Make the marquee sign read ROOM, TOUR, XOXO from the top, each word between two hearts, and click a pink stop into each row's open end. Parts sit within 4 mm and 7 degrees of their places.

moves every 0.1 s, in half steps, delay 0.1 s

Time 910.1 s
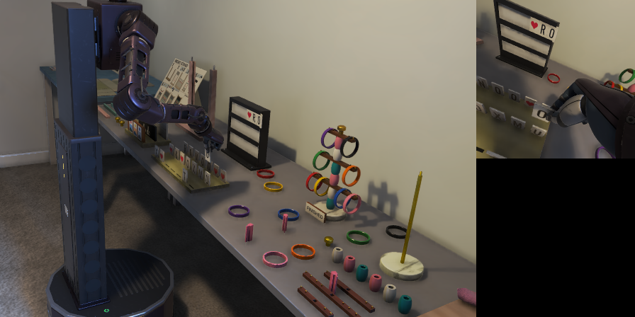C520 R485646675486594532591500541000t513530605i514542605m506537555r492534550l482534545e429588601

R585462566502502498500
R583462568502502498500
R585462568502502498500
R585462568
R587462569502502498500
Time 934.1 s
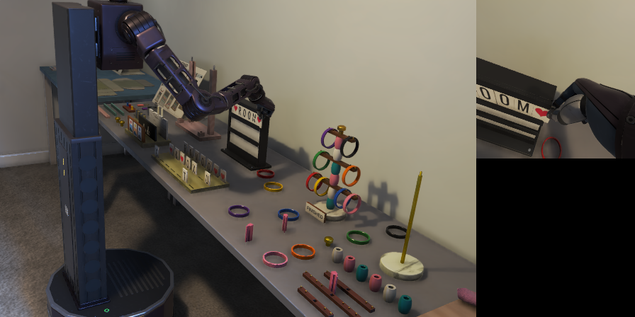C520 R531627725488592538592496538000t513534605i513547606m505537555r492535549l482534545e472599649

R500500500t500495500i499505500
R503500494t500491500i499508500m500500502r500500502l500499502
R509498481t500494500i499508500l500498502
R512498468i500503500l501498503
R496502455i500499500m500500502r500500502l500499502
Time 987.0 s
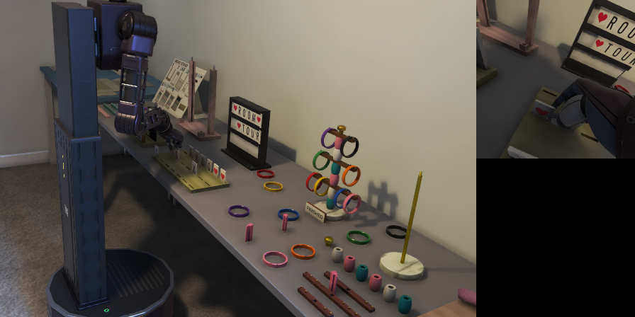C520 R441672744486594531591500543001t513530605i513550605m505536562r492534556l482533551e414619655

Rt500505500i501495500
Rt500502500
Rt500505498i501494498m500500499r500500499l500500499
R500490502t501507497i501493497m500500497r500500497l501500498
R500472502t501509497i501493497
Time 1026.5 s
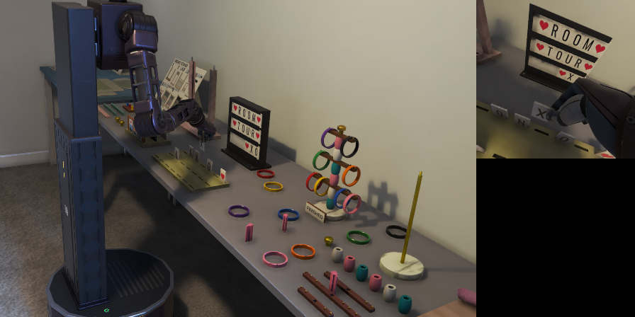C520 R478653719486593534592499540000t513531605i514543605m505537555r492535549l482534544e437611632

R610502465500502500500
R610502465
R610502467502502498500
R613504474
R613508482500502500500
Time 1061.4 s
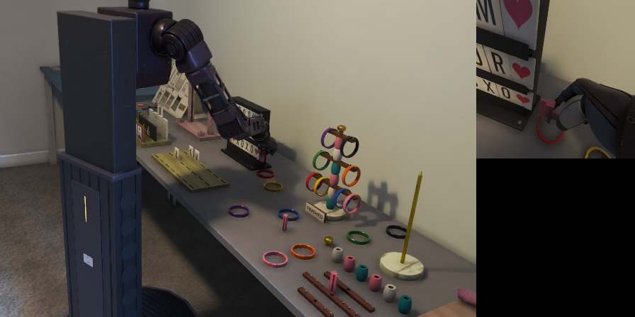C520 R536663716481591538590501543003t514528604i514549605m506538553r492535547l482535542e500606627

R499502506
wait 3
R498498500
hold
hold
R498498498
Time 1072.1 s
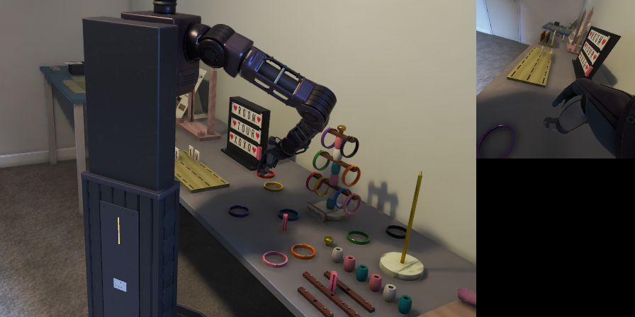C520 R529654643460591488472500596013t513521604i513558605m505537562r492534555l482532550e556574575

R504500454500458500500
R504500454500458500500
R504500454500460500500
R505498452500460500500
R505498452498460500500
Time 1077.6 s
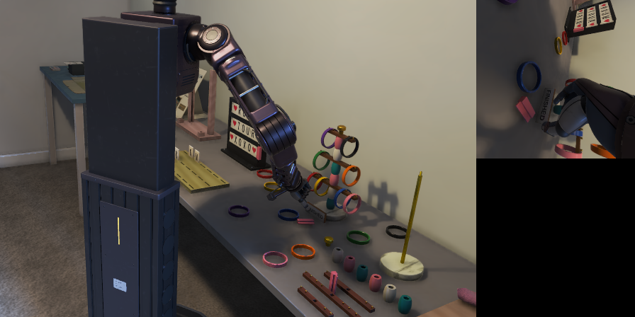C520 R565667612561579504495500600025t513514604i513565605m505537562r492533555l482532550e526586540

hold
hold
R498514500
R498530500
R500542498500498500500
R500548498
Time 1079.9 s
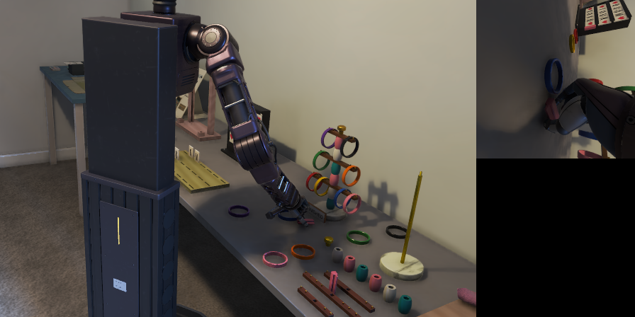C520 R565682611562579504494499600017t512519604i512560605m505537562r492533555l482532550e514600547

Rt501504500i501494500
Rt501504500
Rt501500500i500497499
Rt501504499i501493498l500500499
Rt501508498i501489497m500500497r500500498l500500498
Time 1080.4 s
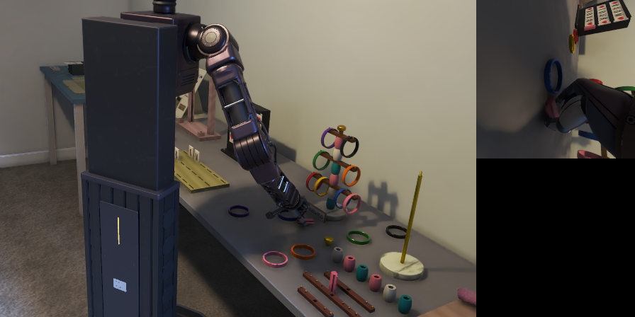C520 R565682611562579504494499600013t512522604i512558606m505537562r492533555l482532550e514600547

hold
R500500500t501509498r500500497l501500498
R500490502t502508498m500500497l501500498
R500478502r500500498
R500466502t501506499i501494499m500500497r500500498l500500498
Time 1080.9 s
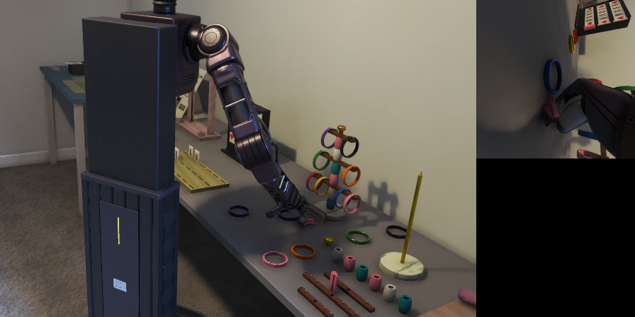C520 R565681611561579504494500600012t513522604i512556605m505537558r492533552l483532547e515600547

R498460500t500504499i501496499m500500498
R496448501501504506500m500500499r499501499l500501499
R491442504502508513500m500500501l500501500e560436481
R487454506502514523500e558440492
R482472507501518529500e552452503
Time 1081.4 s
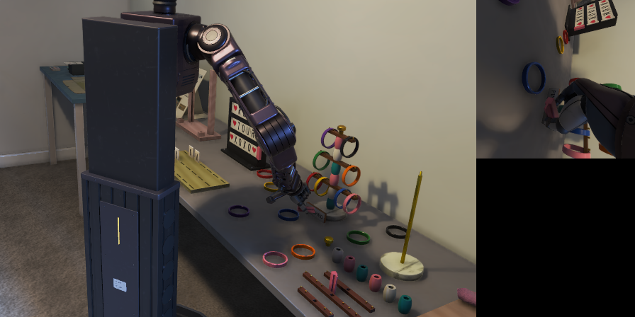C520 R564669611557582503498498600012t513521604i513556605m505537556r492534550l482533546e526588541

R480486507502520533500e550460513
R479492504502520533500e548464517
R481496505504520533500e541468520
R483496505504522533500e535472519
R483496505506522534500e529476518
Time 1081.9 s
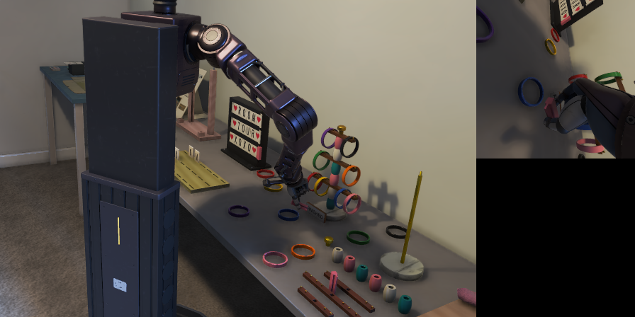C520 R558667612531595497516498599012t513522604i513556605m505537557r491534550l482534546e538577544

R481498505506520532500e524480515
R481498505508520532500e517484509
R481498503510520532500e511488504
R481498503513522531500e504492499
R479498502513520531500
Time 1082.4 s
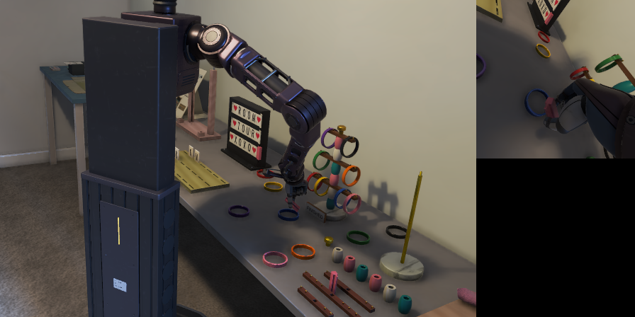C520 R553667613503600501534498594012t513522604i513556605m505537557r491534550l482534546e544573547

R479498502513520531500
R479500502513522529500
R479500502515522529500
R479500502517520530500
R480500500517520528500
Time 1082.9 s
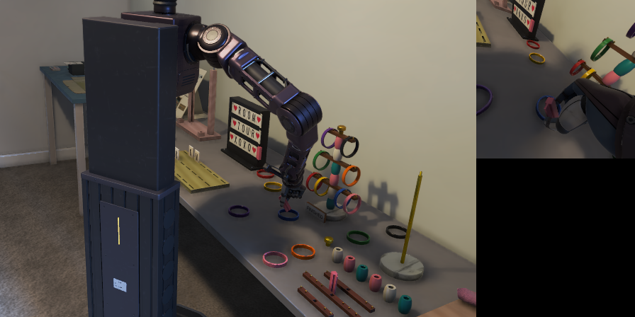C520 R547666614478596515552498586012t513522604i513556605m505537557r491534550l482534546e541574544

R480500500518520526500
R480500500520520524500
R477500502522522524500e438540474
R477502502522522524500e427546476
R478502500522520522500
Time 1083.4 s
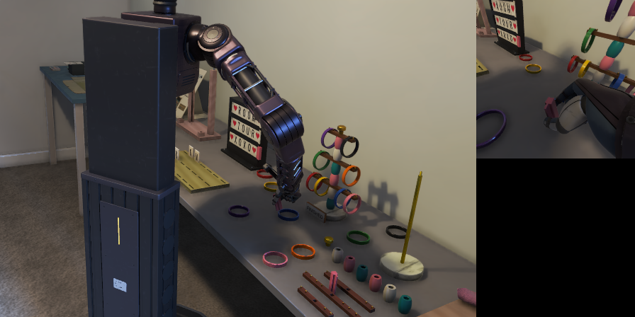C520 R541666614462585537567498574012t513522604i513556605m505537557r491534550l482534546e530581538

R480502500524520523500
R480502500524522523500
R479502502522520522500e429540501
R481502503519518520500e434536504
R485502503514512515500e452526505
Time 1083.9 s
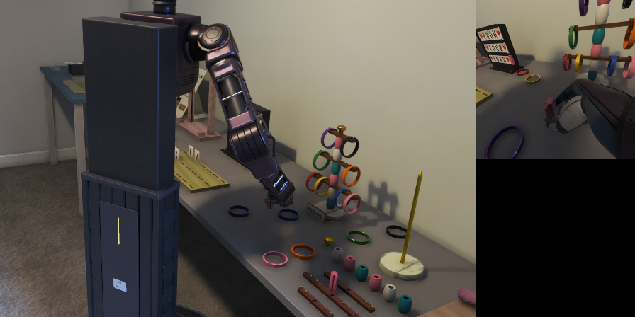C520 R536666615455567559579499561012t513522604i513556605m505537557r491534550l482534546e511591536

R491500502507508507500e473516505
Re485508503
R498500502502500502500
hold
R500500502500500500500
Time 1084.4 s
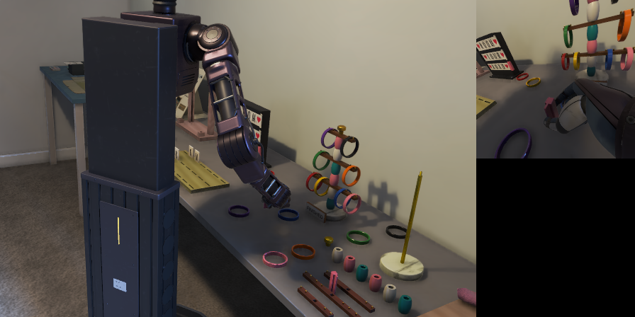C520 R535666615455561565582500557012t513522604i513556605m505537557r491534550l482534546e504595537

hold
hold
R500514502500500498500t499505499
R500528502501500496500
R502538500501500496500
R502538498501500496500
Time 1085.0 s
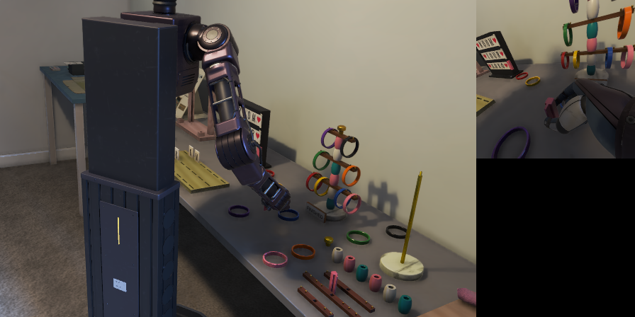C520 R535669615455561565582499557012t512522604i513556605m505537557r491534550l482534546e502598539

R502530500501500496500
R500520502
R498512502
R500508502t500504500i500497500
Rt500501500i500499500
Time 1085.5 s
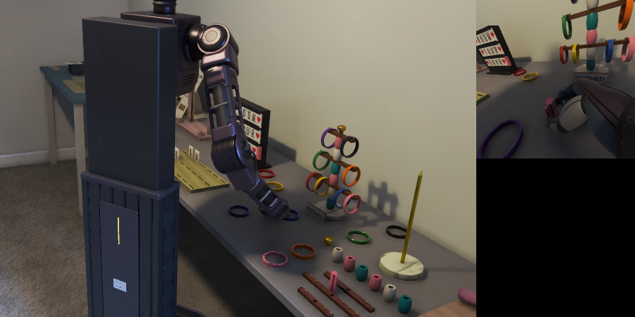C520 R535675615457562566582496557012t511522604i513557605m505537557r491534550l482534546e500603544

Rt500499500i500501500
R498500502t500496500i500503500
Rt500495500i500505500
Rt501493500i500507500m500500502r500500502l500500501
Rm500500504r500500503l500499502
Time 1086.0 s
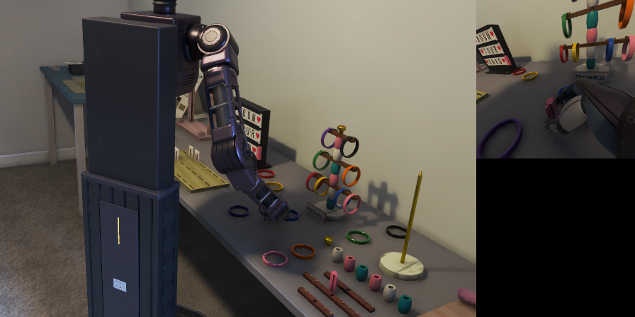C520 R535676615457562565582497557017t511519604i513560606m505537557r491534550l482534546e500603544

Rm500500504l500499502
Rm500500503l500499502
Rm500500502r500500502
R500496502l501500501
R500482502l501500501
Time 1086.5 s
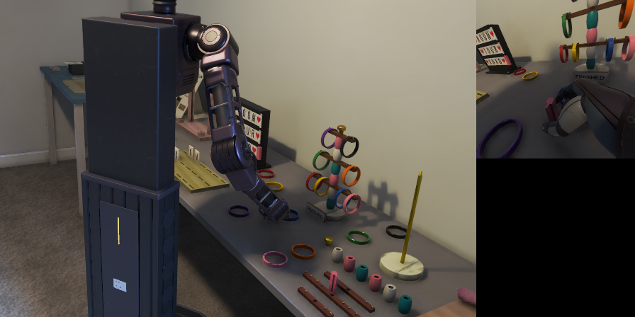C520 R535676615457562565582497557025t512513604i513565606m505537562r492534554l482532549e500603544

R500466502r500500501
R500450500
R500446502498496498500t501505500i500495500
R503460505497484495500
R506478509493470493500t500505500i500495500
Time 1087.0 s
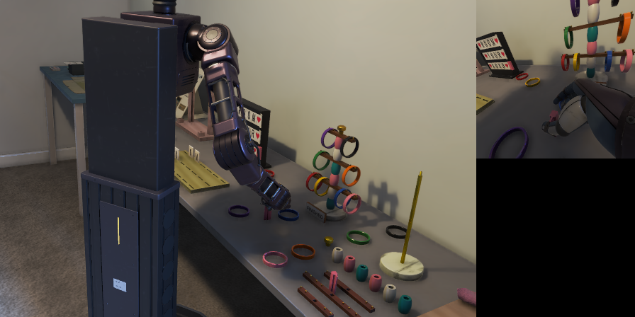C520 R535666614456563564581496559022t513515604i513563606m505537562r492534555l482532550e501597538

R508492512491464492500t500504500i500495500
R508496512491462492500t500504500
R508498512493462493500i500495499e568482518
R508498510492464490500i500499500
R508498512492464490500
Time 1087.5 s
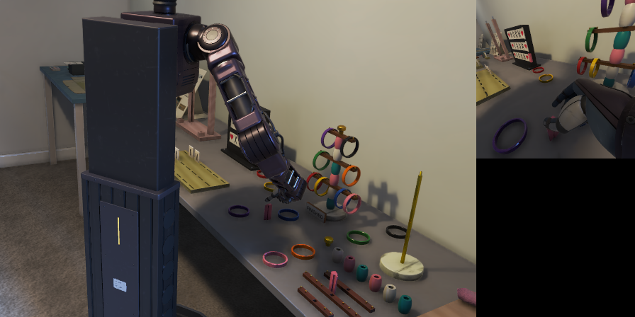C520 R537664616444570544558496581013t513521604i513556605m505537562r492534555l482532550e517592539

R508498512492464490500
R508498512492462490500
R506498509494462491500
R506498509494464491500
R506498511496464489500
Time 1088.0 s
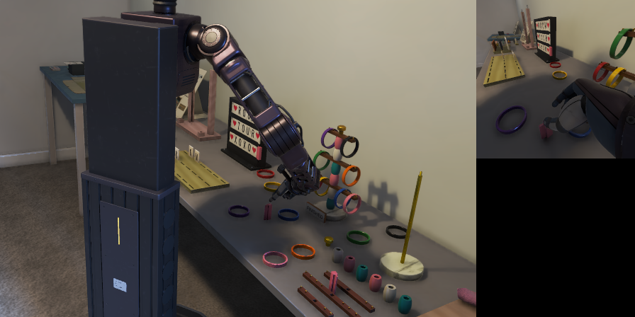C520 R539665617440577520529498596013t513521604i513557606m505537562r492534555l482532550e530589546

R506498509496464489500
R506498509498464487500
R504498509500464488500
R504498509502462488500
R504498509502462488500
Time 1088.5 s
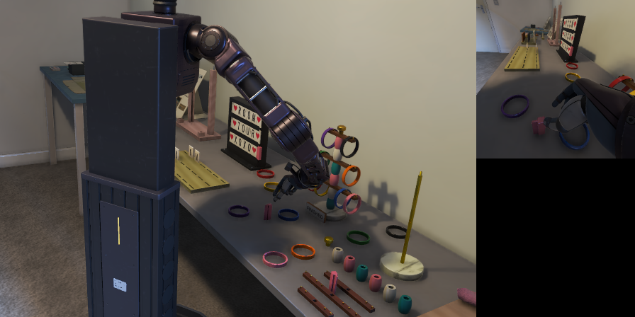C520 R540664619445583500498498600013t513521604i513557606m505537562r492534555l482532550e537588553

R504498511500464488500e523496533
R504498511500464488500e523496533
R504498509502464488500
R503498507502466488500
R503498507500470490500
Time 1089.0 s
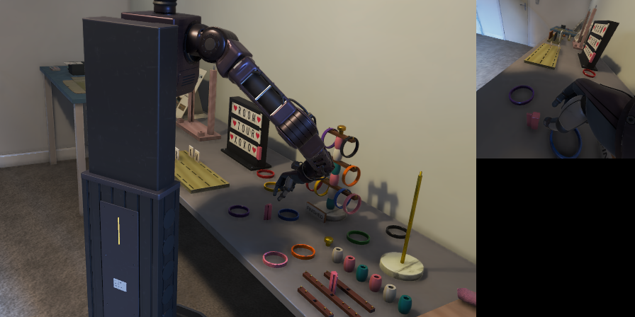C520 R542664621456589486466498594013t513521604i513557606m505537562r492534555l482532550e542588561

R501498506499478492500
R499498504501488496500
hold
R500500502500498500500
hold
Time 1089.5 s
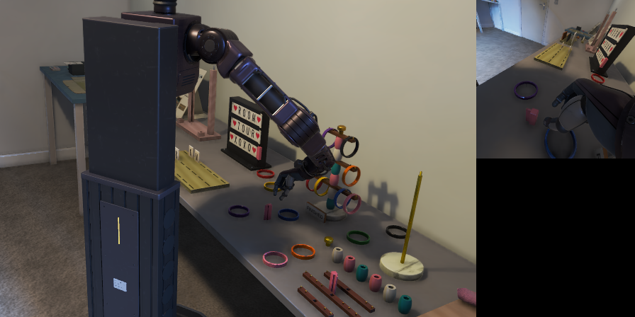C520 R543664621462591480454500589013t513521604i513557606m505537562r492534555l482532550e544588564

hold
hold
R491510496
R483524493
R478534488500498498500
R476538487
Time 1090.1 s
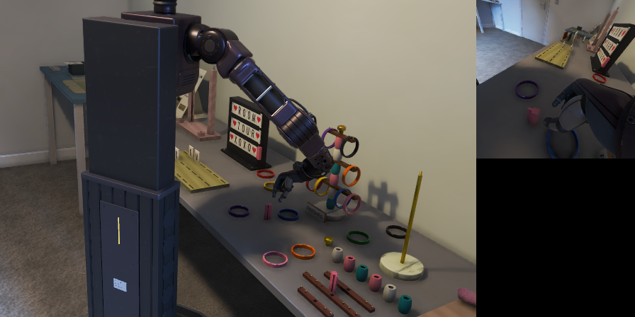C520 R542667620462590480453500588013t513521604i513557606m505537562r492534555l482532550e543589565

R478536488
R483530491
R487522494
R489518496
hold
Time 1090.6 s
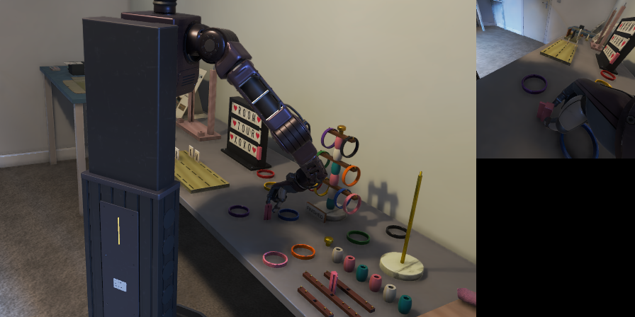C520 R537675618463591480452500588013t513521604i513557606m505537562r492534555l482532550e539594565

R496504499
hold
Rt500505500i500494500
hold
Ri500494500
Rt500504500i501493500
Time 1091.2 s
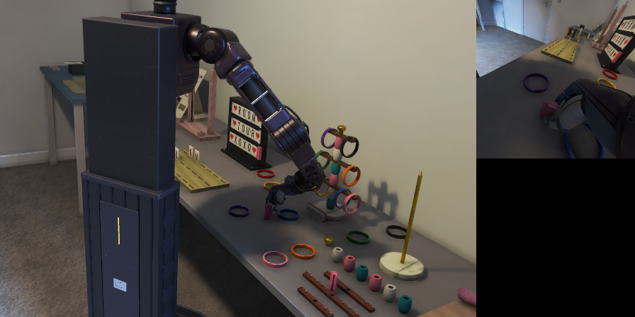C520 R536676617463591480452500588008t513525604i513553606m505537562r492534555l482532550e538595565

Rt500504500i501494500
Rt500501500
Rt500505498i501494497
Rt500510497i501490496m500500497r500500497l500501498
R500492502l501500498
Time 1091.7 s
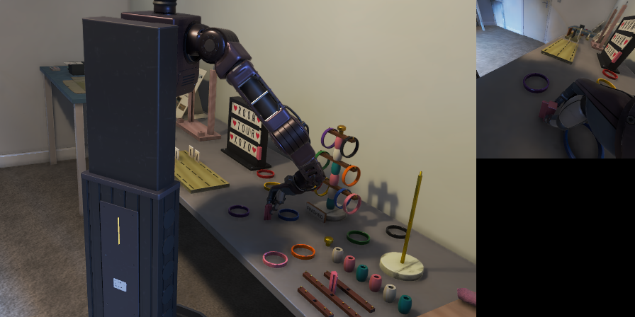C520 R536676617463591480452500588004t513526605i514548606m505537562r492534555l482532550e538595565

R500478502t501511497l501500498
R500458500m500500497r500500498l501500498
R498436500r500500498l500500498
R497424514500506502500
R497420536500518502500t502509497m500500497r500500498l500500498e528450481
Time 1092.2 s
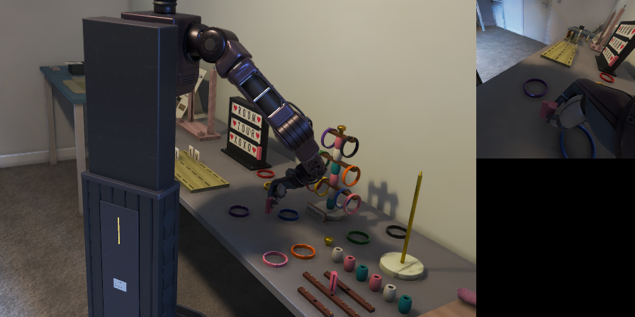C520 R537669617464591480452500588003t513527604i513548606m505537558r492534552l483533546e541589561

R498436557500528500500e522464492
R500460569500536500500e511488504
R498480575500540500500m500500498r500501498l500501499e502508513
R498490577502540500500e499516518
R498494577502540500500
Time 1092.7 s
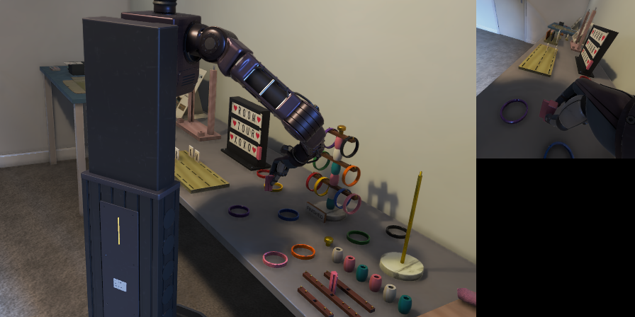C520 R537655631460591489475501597003t514527604i513548606m505537555r492534549l482533544e545583560

R498494577500540500500
R497494575500542500500
R497494575500542500500t500509498m500501499r500501499l500501499
R496494577500540500500
R498492579500540500500
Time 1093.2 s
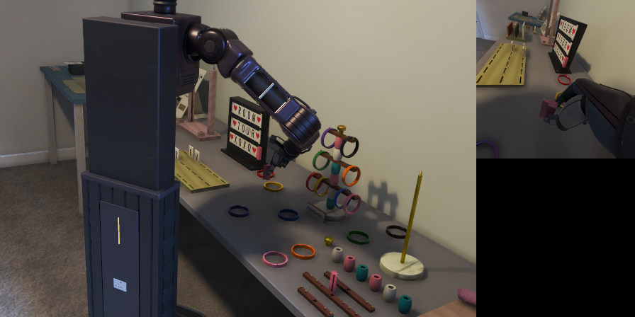C520 R536654650458591503510501600003t514527604i513548606m505538553r492535548l482534544e545587566

R496492577502542500500
R496492577502542500500
R497494575500542498500
R498494575500542498500
R498494577500542498500
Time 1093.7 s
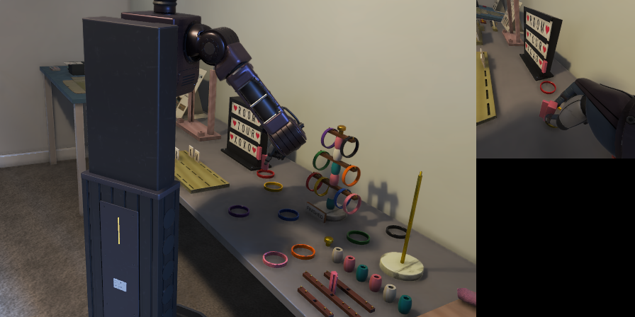C520 R536652670462590518543500590004t513527605i513548606m505538553r492535547l482535543e537600576

R498492577500540500500
R496494577498540500500
R496494577500542498500
R496494577500542498500
R496494577500540498500
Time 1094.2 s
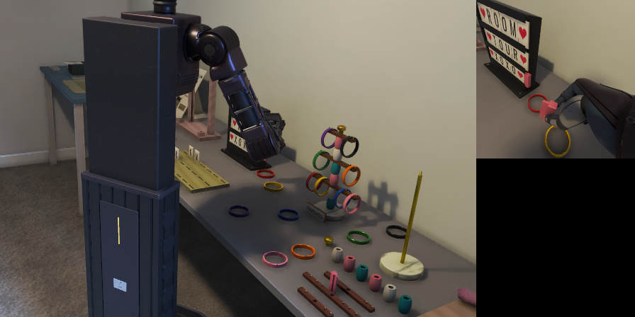C520 R536651690470591530572500569004t513527605i513548606m505538553r492535547l482535543e521611593

R495492580498538500500e457500592
R494490588498534500500e484482597
R496486587500526498500e506470589
R497484571500514498500e515466572
R500486547500506500500e514472547
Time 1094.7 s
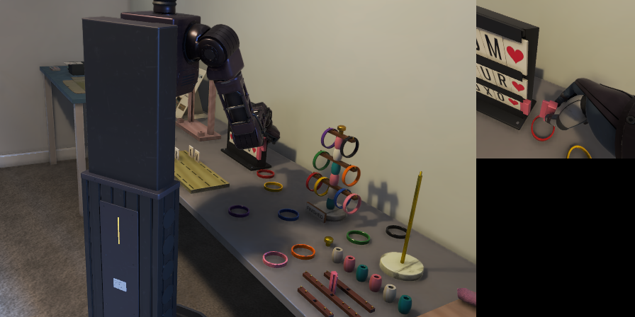C520 R536648711481591537590501544004t513527605i513548606m505538553r492535547l482535543e513610616

R498492524500502500500e506484525
R498496512
hold
hold
hold
